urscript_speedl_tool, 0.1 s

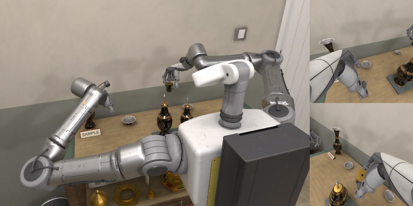R 60 517 1113, -27 94 -21, -62 0 79, 19, tips 15 25 122, 18 73 123, 7 48 68, -12 46 60. L -213 558 976, 48 87 13, 27 0 -96, 30, tips 14 -19 122, 16 -83 124, 7 -47 80, -11 -44 71. Base. Camera 1593, -1 48 88, 100 3 0

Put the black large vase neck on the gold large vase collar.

speedl(in_tool([0.179, -0.078, -0.083, -0.18, 0.01, 0.53]), a=5) # right
rq_move(245) # right
set_thumb([0.000, 0.000, 0.000]) # right
set_index([0.000, 0.000, 0.000]) # right
set_middle([0.000, 0.000, 0.000]) # right
set_ring([0.000, 0.000, 0.000]) # right
speedl(in_tool([0.000, 0.000, 0.000, 0.00, 0.00, 0.00]), a=5) # left
rq_move(181) # left
set_thumb([0.000, 0.000, 0.000]) # left
set_index([0.000, 0.000, 0.000]) # left
set_middle([0.000, 0.000, 0.000]) # left
set_ring([0.000, 0.000, 0.000]) # left
set_base([0.000, 0.000, 0.00])
